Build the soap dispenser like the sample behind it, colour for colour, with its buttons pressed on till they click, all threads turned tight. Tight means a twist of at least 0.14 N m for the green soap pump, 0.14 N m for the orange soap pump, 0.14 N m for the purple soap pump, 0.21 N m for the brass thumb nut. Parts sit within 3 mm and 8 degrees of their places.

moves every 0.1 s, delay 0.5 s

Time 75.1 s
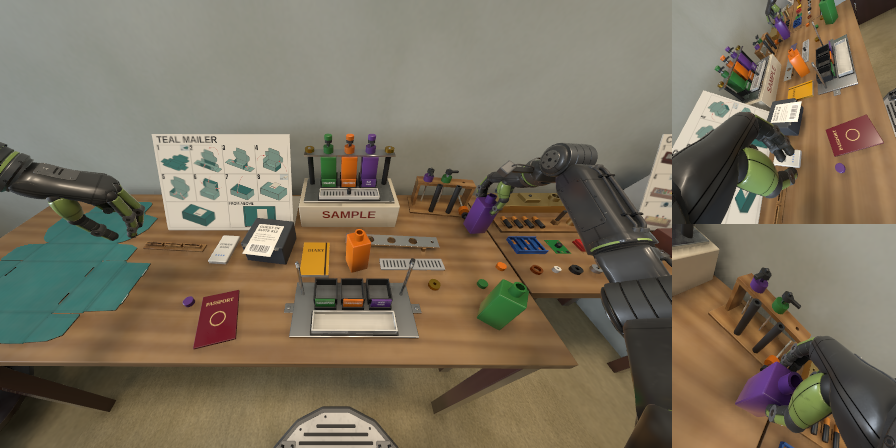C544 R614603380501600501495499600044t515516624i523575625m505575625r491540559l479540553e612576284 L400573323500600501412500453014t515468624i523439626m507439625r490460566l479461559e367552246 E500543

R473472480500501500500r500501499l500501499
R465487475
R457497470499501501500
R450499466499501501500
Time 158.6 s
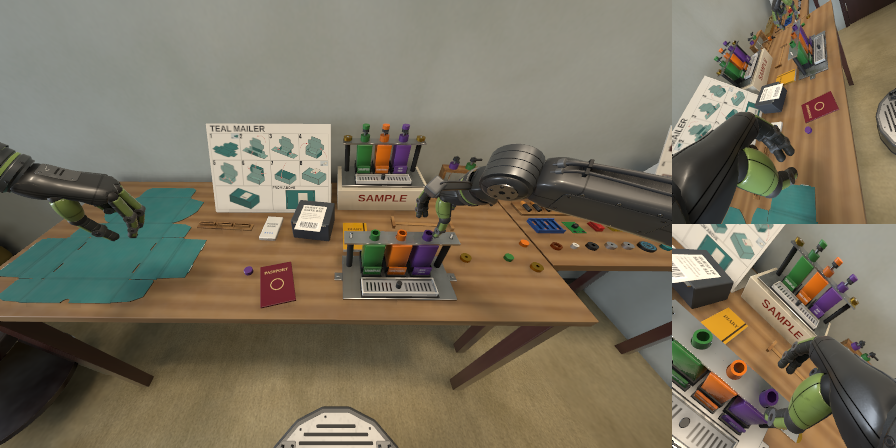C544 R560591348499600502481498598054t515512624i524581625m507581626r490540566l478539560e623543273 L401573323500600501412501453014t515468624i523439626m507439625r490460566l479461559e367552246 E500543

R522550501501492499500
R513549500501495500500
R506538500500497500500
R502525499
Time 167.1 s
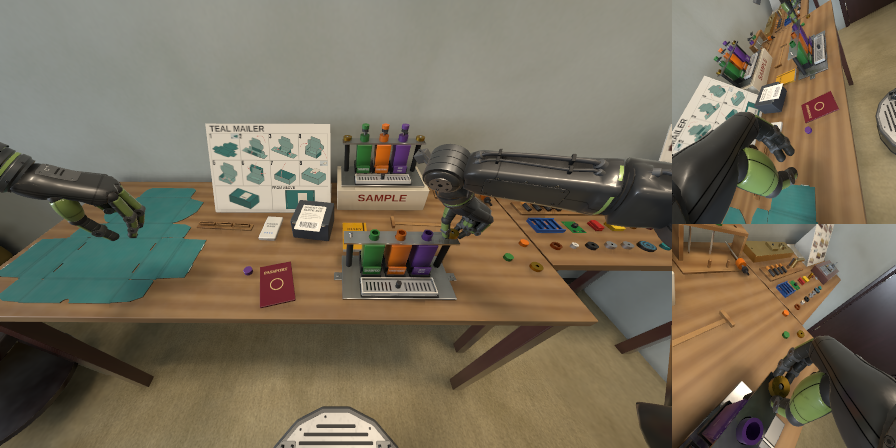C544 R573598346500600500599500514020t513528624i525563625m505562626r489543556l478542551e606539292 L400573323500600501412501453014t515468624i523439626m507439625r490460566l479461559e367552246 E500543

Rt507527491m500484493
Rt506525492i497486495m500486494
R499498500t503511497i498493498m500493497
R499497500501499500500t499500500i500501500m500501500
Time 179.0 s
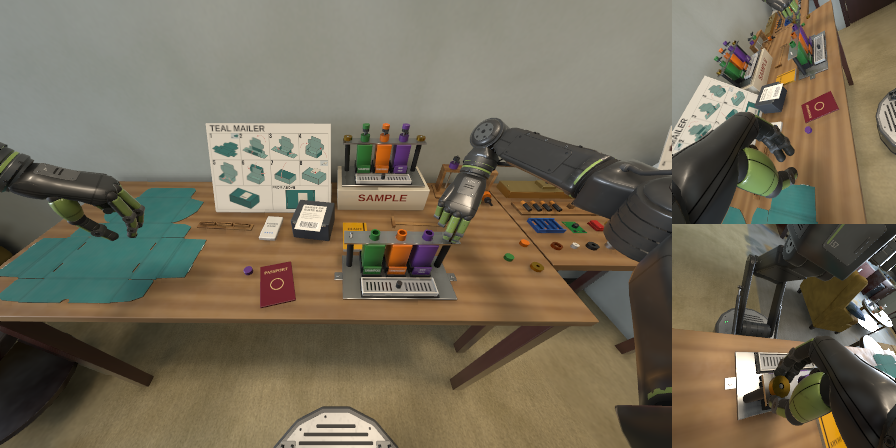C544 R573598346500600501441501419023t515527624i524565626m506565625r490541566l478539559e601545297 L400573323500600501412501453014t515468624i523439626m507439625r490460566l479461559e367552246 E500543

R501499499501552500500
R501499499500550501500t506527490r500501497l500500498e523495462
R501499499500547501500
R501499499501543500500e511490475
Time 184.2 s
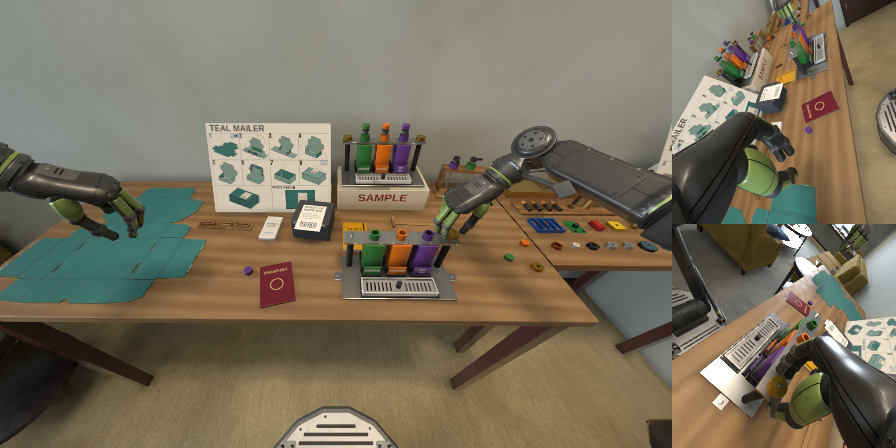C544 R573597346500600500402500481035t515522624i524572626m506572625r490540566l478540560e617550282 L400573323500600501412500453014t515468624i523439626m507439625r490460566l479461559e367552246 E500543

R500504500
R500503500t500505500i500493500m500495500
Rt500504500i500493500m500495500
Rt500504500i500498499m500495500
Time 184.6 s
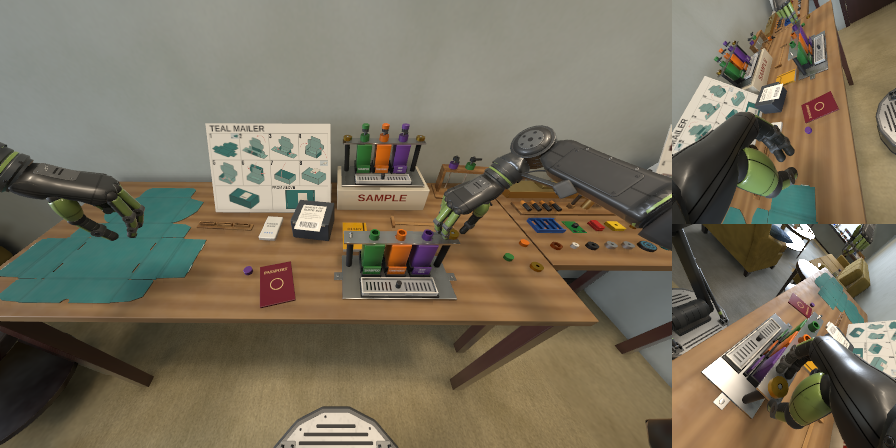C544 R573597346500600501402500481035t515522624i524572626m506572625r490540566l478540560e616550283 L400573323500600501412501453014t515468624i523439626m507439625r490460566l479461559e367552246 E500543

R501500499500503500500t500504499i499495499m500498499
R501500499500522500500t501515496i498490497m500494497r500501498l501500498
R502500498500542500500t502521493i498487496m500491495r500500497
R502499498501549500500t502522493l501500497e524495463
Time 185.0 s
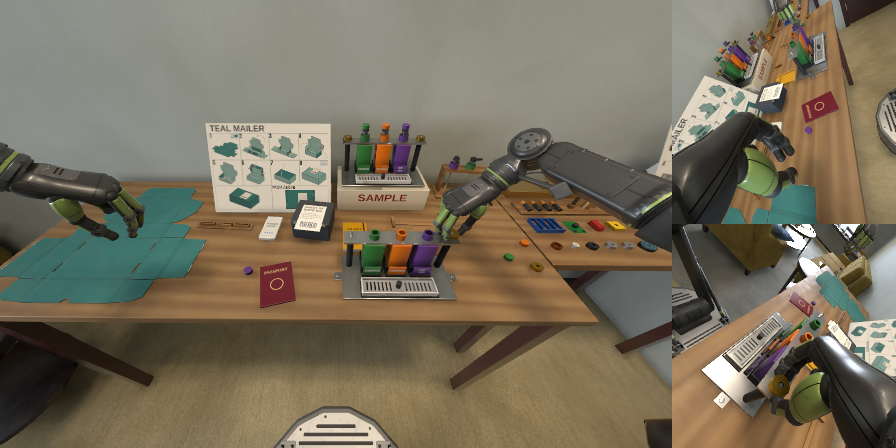C544 R573598346501600500402501480025t515526624i524566626m506567625r490540566l478540560e616550284 L400573323500600501412501453014t515468624i523439626m507439625r490460566l479461559e367552246 E500543

R501499498501549500500t503522493i498487496m499490496r500500497
R501499499501546501500t504524492i497486496m499488496r500500497l500500498
R501499499501542501500t505526490i497485495m499487495r500500497l500500498
R500499499500540500500t506526490m500488495r500500497l500500498
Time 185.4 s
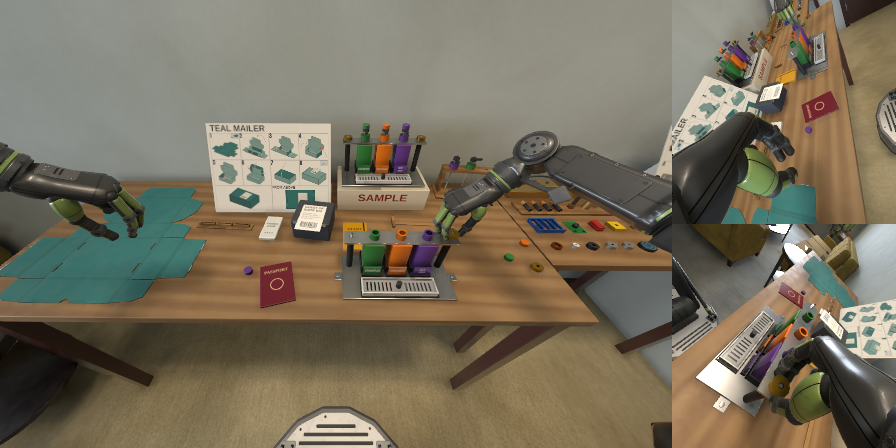C544 R573599346501600500400501503022t515528624i524565626m506565625r490541565l479540558e618551280 L400573323500600501412501453014t515468624i523439626m507439625r490460566l479461559e367552246 E500543

R500499499500540500500t505523492m500490496l500501498
R500499499500540501500t505526490i497484494m500488495r500501497l500501498
R500499499500541501500l500501498
R500499499500543500500r499501498l500501498
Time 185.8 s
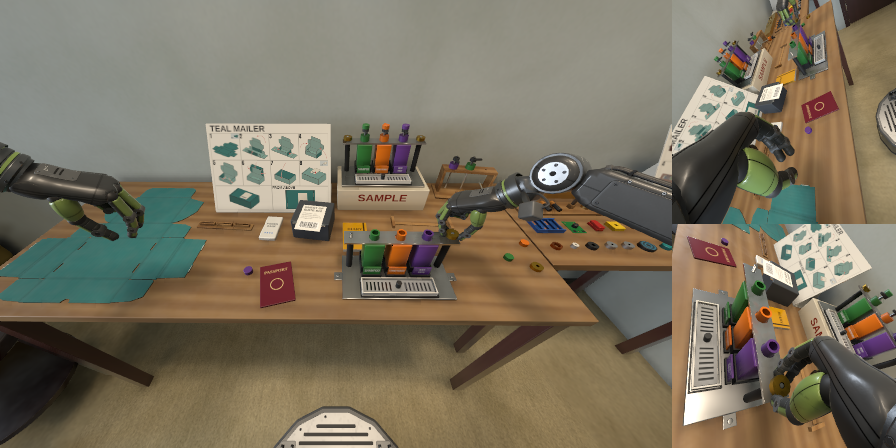C544 R573599346501600501426500568020t513529624i525564626m506564625r491540561l479540556e627549266 L400573323500600501412501453014t515468624i523439626m507439625r490460566l479461559e367552246 E500543

R500499499500546500500t506526490r499501499
R500499500500550500500e480489534
R500499500499553500500
R500499500499554499500m500489495r500502499
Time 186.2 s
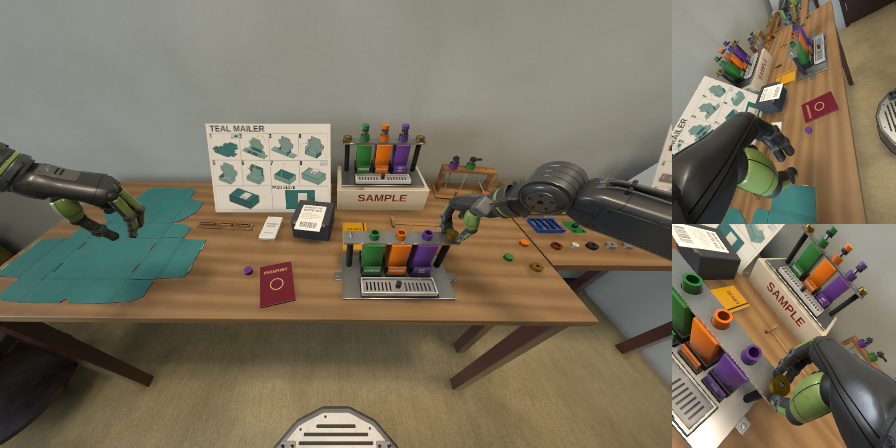C544 R573599346500600500477500597020t514529624i525564626m506564625r491541558l479541553e628548263 L400573323500600501412501453014t515468624i523439626m507439625r490460566l479461559e367552246 E500543

R500499500499554499500e465493541
R500499500499554500500e463487536
R500499500499553500500e462479530
R500499500499553500500e459471525
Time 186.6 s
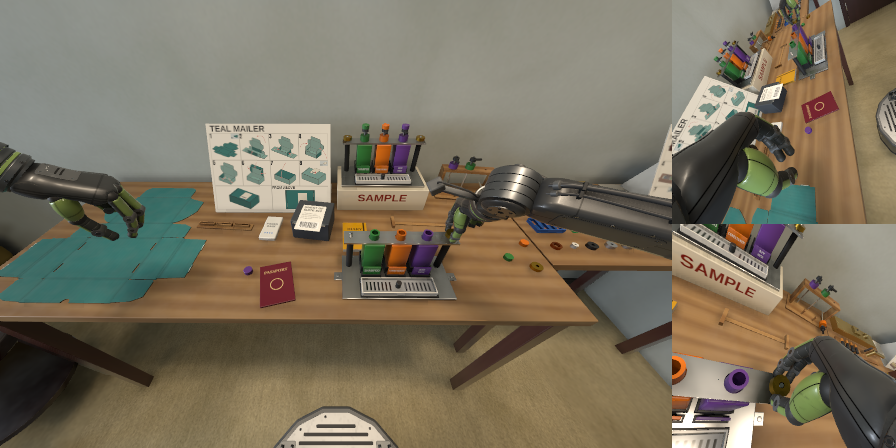C544 R573599346500600501537500593020t514529624i525564626m505564625r490541557l478541551e623545273 L400573323500600501412501453014t515468624i523439626m507439625r490460566l479461559e367552246 E500543

R500498500500549499500e463477520
R501498500500530499500
R501498500
R501498500500502501500
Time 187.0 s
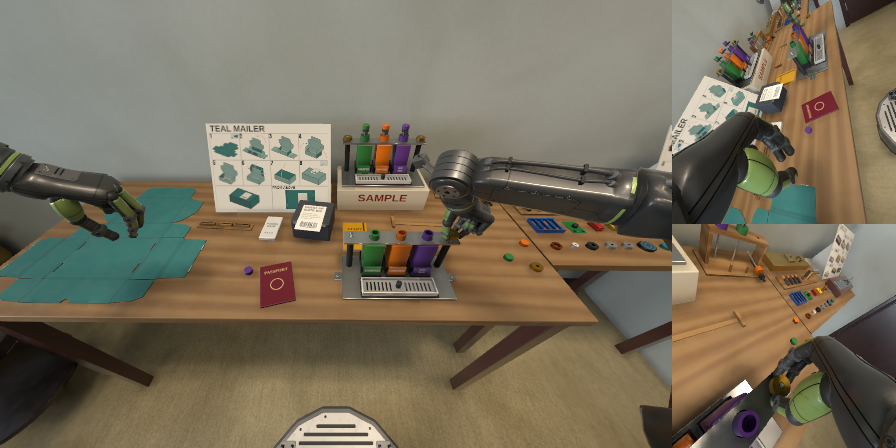C544 R573599346499600500596501528020t514529624i525564625m505564624r490543556l478542551e609541289 L400573323500600501412501453014t515468624i523439626m507439625r490460566l479461559e367552246 E500543

hold
Rt505519494i497489497m500492497e497497501
R501497500t502506499i499497499m500498499
R501496500499495501500t500499500i500501500m500501500e497487497
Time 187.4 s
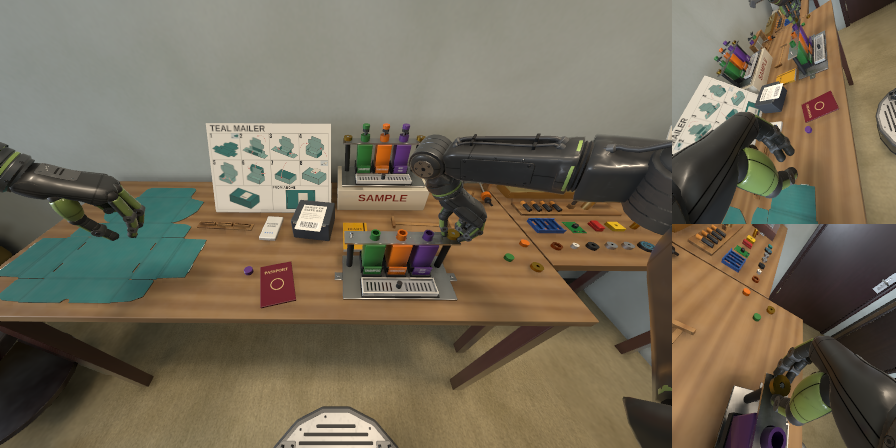C544 R573599346501600500596499473020t513529624i525564625m505564625r490543556l478542551e596533297 L401574323500600501412501453014t515468624i523439626m507439625r490460566l479461559e367552246 E500543

R501493500499476501500t500497500i501503500m500503500e505482490
R501491499500457500500t500495500i500506500m500505500e519486481
R501494497500449500500t501494500i500507500m501507500r500499502l500499504e530497476
R501498497500448500500i499504500m501504500r500498506l500499503e534504473
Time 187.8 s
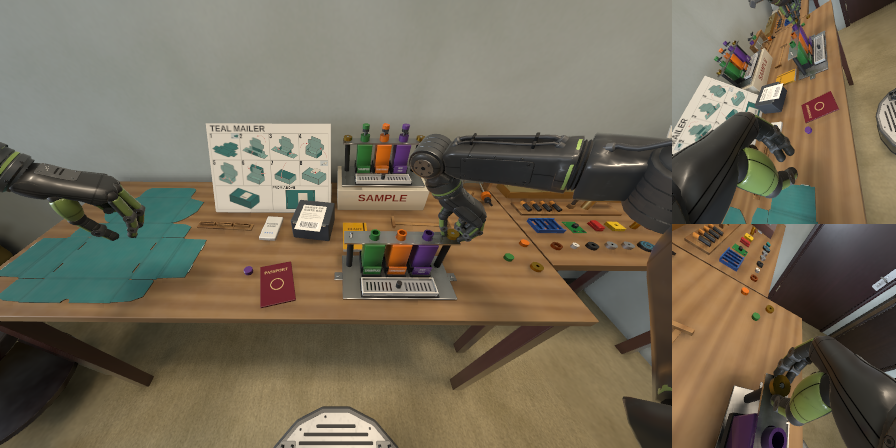C544 R573599346501600501596500473020t513529624i524564626m505564625r490543556l478542551e596533297 L401573323500600501412501453014t515468624i523439626m507439625r490460566l479461559e367552246 E500543

R501499499500449500500t501498500r500499504l501498506
R501500500500449500500t501500500r500499506l501499504
R500500499500448500500r500499505l501499504e534513463
R501499499500448500500r500498503l500500502
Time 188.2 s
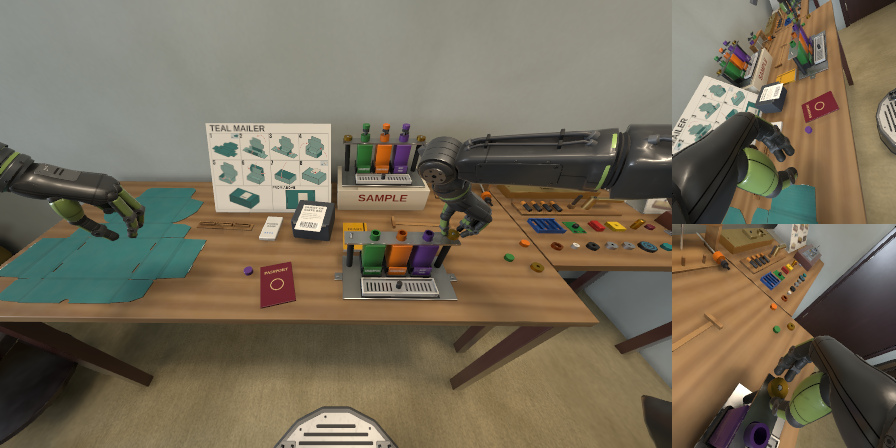C544 R573596346500600500599500517030t513524624i525569626m505569625r490543556l478541551e600527293 L401573323500600501412501453014t515468624i523439626m507439625r490460566l479461559e367552246 E500543

R501499499500451501500r500500502
R501499499500454501500r500500501l500500501e518514473
R502499499500458500500
R502499500500462501500
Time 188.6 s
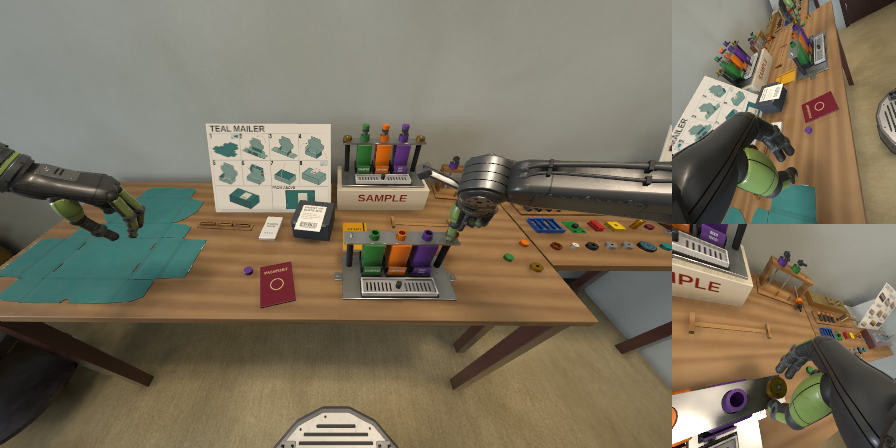C544 R573597346500600500558500582036t515521624i524572626m506572625r490541563l479539558e614530280 L400573323500600501412501453014t515468624i523439626m507439625r490460566l479461559e367552246 E500543

R501500500500463501500
R501499500501463500500e502516502
R501499500501463500500e500521508
R501500500500461500500e496521515
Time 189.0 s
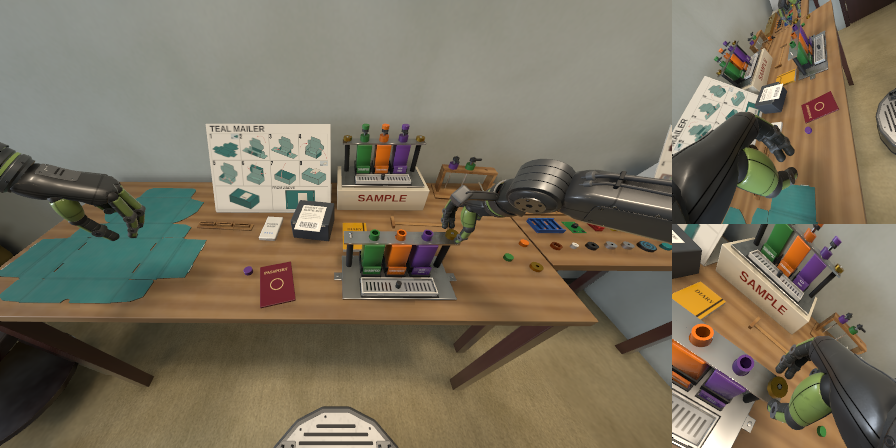C544 R573596346501600500488500599035t515521624i524572626m506572625r490540566l479539559e625537266 L400573323500600501412501453014t515468624i523439626m507439625r490460566l479461559e367552246 E500543

R501500500500456500500e491519523
R500500499500451500500
R500500499501449500500
R500501500501453500500
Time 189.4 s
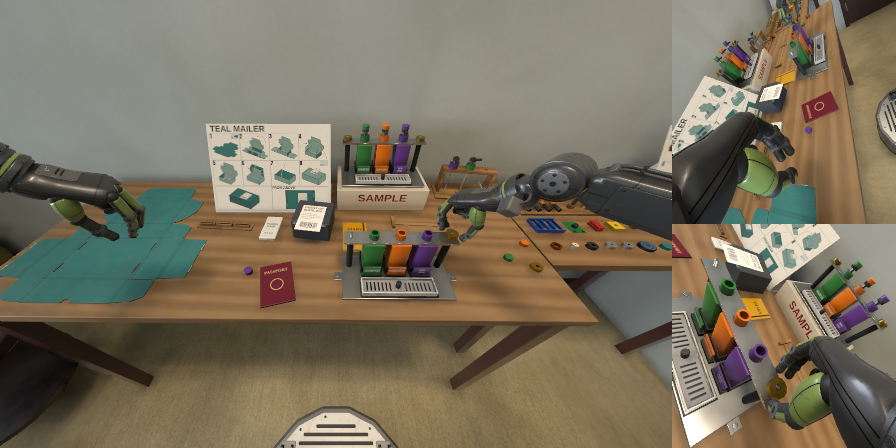C544 R573596346500600500438500578035t515521624i524572626m506572625r490540566l479539560e627542263 L400574323500600501412501453014t515468624i523439626m507439625r490460566l479461559e367552246 E500543

R500501500500472500500
R500499499500490499500
Re498496502
R501499498
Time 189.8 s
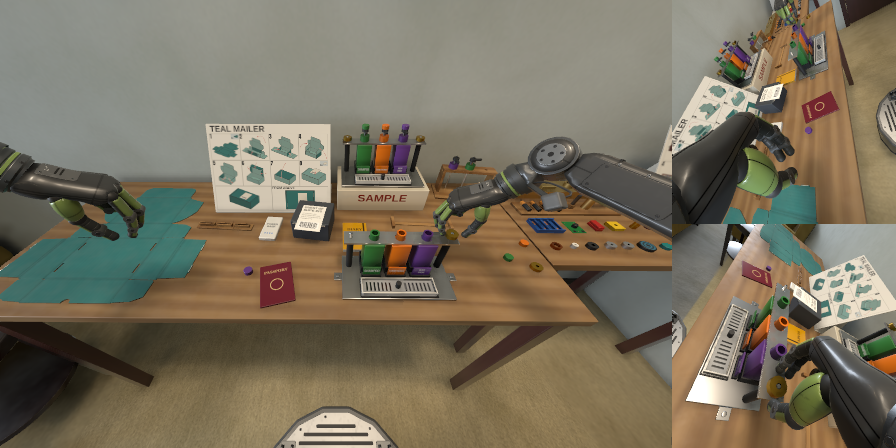C544 R573597346500600500405500531035t515521624i524572626m506572625r490540566l479539560e623550273 L400573323500600501412501453014t515468624i523439626m507439625r490460566l479461559e367552246 E500543

hold
Rt500504500i500494500m500496500
R500503499500501501500
R500505499t500504500i500494499m500496500
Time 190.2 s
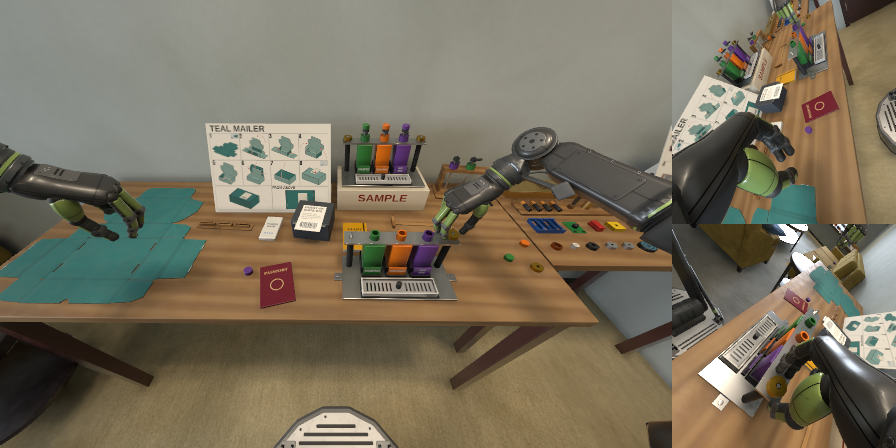C544 R573597346500600500401500486035t515521624i524572626m506572625r490540566l479539560e617551282 L400573323500600501412501453014t515468624i523439626m507439625r490460566l479461559e367552246 E500543

Rt500504500i500494499m500496500
Ri500497500m500496500
Rt500498500i499500500m500496500
R501500499500505500500i499501500m500496500
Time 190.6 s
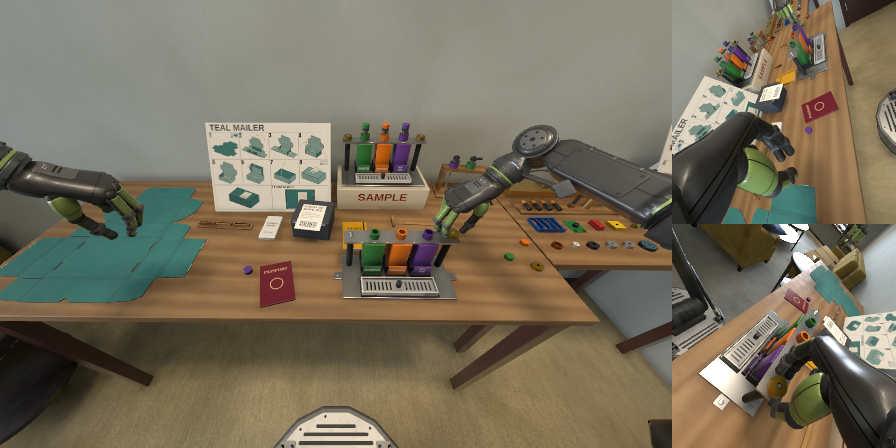C544 R573597346500600501401501486031t515523624i524569626m506570625r490540566l479539560e617550282 L400573323500600501411501453014t515468624i523439626m507439625r490460566l479461559e367552246 E500543

R501500499500524500500t500502500i499498500m500501500
R502500498500543499500t501514497i499493498m500496498r500500499l500500499e522495468
R502499498500549500500t502523494i499488497m500491496r500500497l501500497
R502498499501548501500t503527491i498484495m499485494
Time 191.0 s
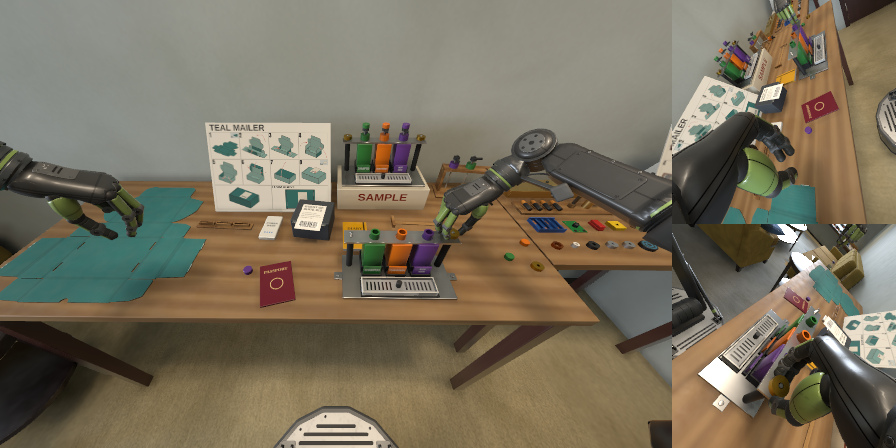C544 R573598346500600501401500487024t515526624i525565625m506566625r490540566l479539560e617550282 L400573323500600501411501453014t515468624i523439626m507439625r490460566l479461559e367552246 E500543

R501498499501545501500m499485493r500500497l501501497
R500498499501541500500r500500497l501500497
R501498499500539500500t504525491r500500497l500500498
R501498499500539500500m500486494r500500497l500500498
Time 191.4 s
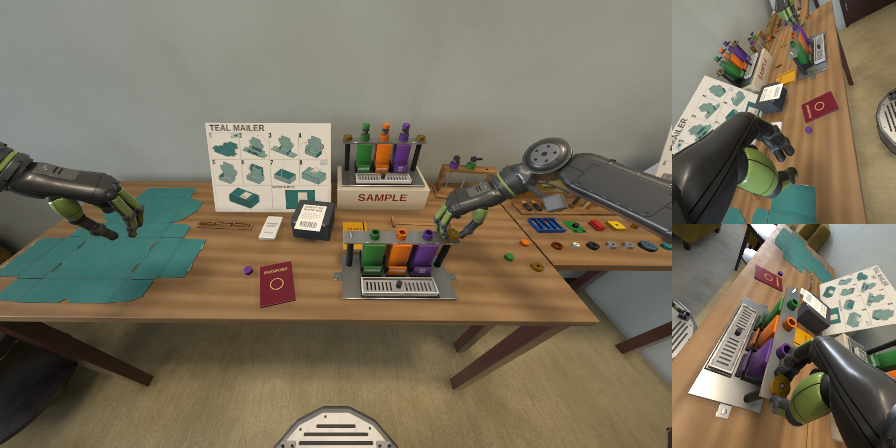C544 R573599346501600500405501530022t514528624i524565625m506566625r490540565l478539559e622550274 L400573323500600501412501453014t515468624i523439626m507439625r490460566l479461559e367552246 E500543

R500498499500539500500
R500499499500541500500r500501497l500501498
R500499499500544500500
R500499499500548500500
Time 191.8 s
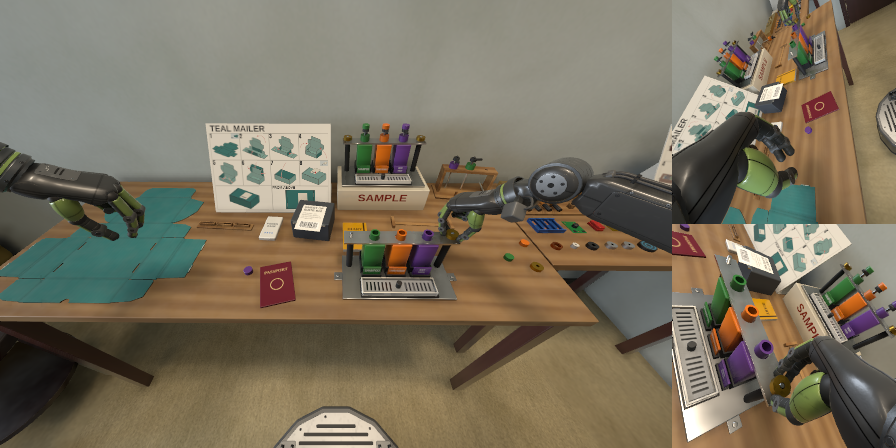C544 R573599346501600500442500582020t514529624i524564625m506565625r490540561l479539555e628549264 L400573323500600501412501453014t515468624i523439626m507439625r490460566l479461559e367552246 E500543

R500499499500550500500r499501499l500501499e478488535
R500499499500552500500
R500498499500553500500
R500498500500552500500t505525491r500502499l500501499
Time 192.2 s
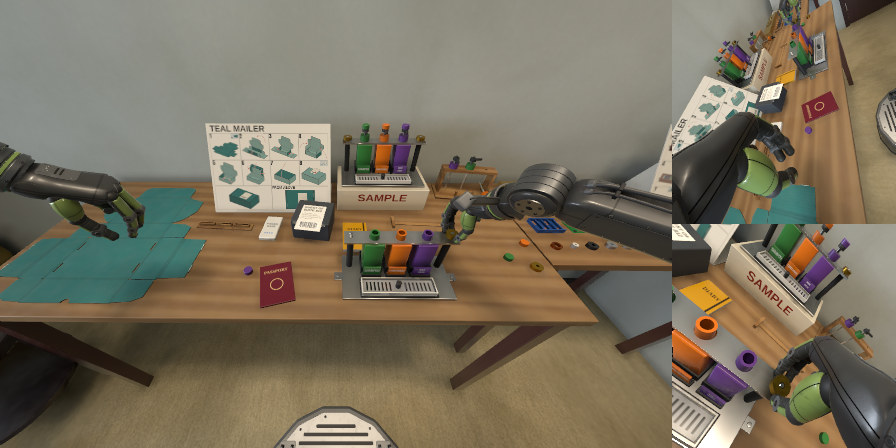C544 R573599346500600500499500600020t514529624i525564626m506564625r490540558l479540553e627548265 L400573323500600501412501453014t515468624i523439626m507439625r490460566l479461559e367552246 E500543

R500499500500552500500e464488534
R500499499499553500500e462474528
R500499499499553500500e460468523
R500498500500544500500e466474516
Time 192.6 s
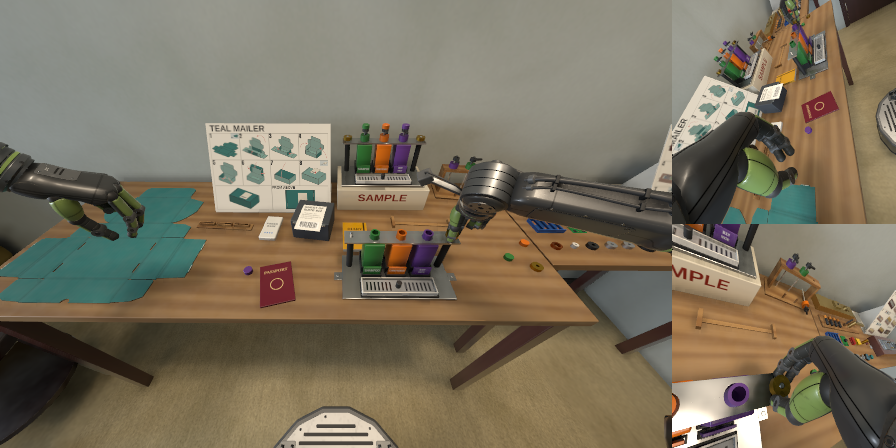C544 R573599346500600500568500573020t514529624i525564626m506564625r490541557l478541552e619544279 L400573323500600501412501453014t515468624i523439626m507439625r490460566l479461559e367552246 E500543

R500498500500524500500
hold
hold
hold
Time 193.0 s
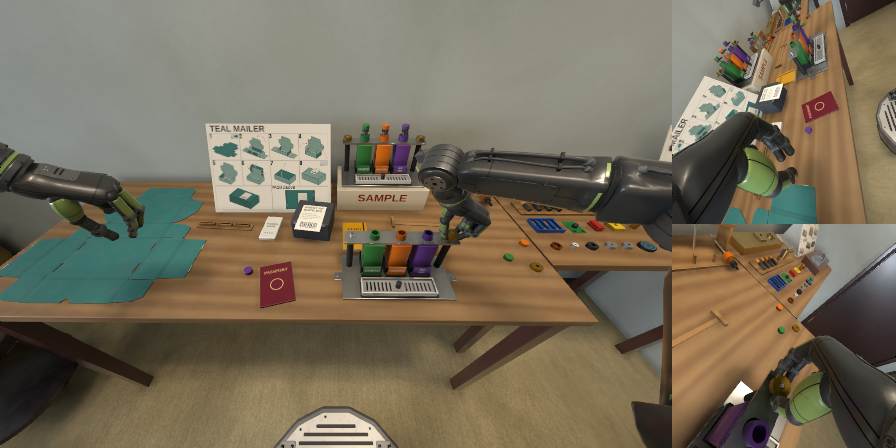C544 R573599346500600500600500503020t514528624i525563625m506564625r490543556l478542551e604538293 L400573323500600501412501453014t515468624i523439626m507439625r490460566l479461559e367552246 E500543

R501497500t504516495i498491497m500492497
R501496500500497501500t501503500i500498500m500498500
R501493499501479500500t500498500i500502500m500502500e509491491
R500491499501459500500t500497500i500504500m500503500e519487482
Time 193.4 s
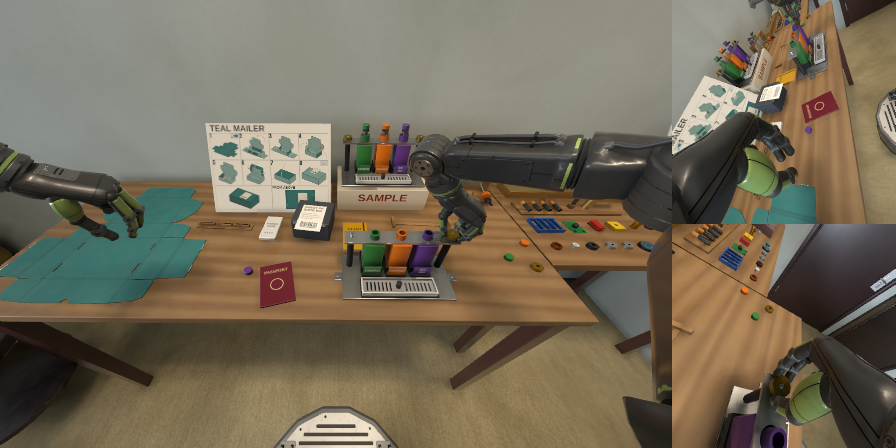C544 R573599346501600500596499473020t514529624i525563626m506564625r490543556l478542551e595532297 L400573323500600501412501453014t515468624i523439626m507439625r490460566l479461559e367552246 E500543

R501494498500450500500t500494499i500509499m500506499r500499501l500499501e526491477
R501498498500449500500t500494500i499507500m500506500r500500503l501498504e531498473
R501499498500449500500t501497500i499504500m500503500r500499504l500499503
R501500499500449500500r500497504l501498505
